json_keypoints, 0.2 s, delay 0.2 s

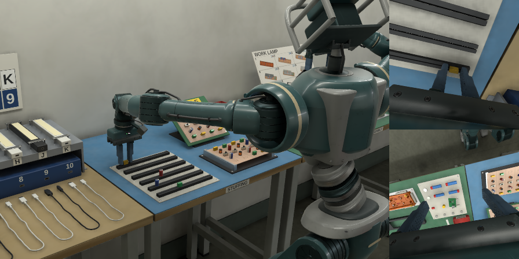R 311 -332 309, 0 0 -100, 0 100 0, 110. L 594 322 27, 0 0 -100, 0 100 0, 26. Base. Camera -688 1099 732, 71 -60 -37, -64 -77 3
{"right": {"points": [311.2, -331.9, 429.3, 311.2, -396.9, 309.3, 311.3, -266.9, 309.3]}, "left": {"points": [594.5, 322.6, 146.9, 594.2, 345.4, 26.9, 594.3, 299.5, 27.0]}, "base": [0.0, 0.0, 0.000]}

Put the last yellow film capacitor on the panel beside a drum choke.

{"left": {"points": [594.5, 322.5, 143.5, 594.3, 342.4, 23.5, 594.4, 302.5, 23.5]}, "base": [-0.1, 0.1, 0.000]}
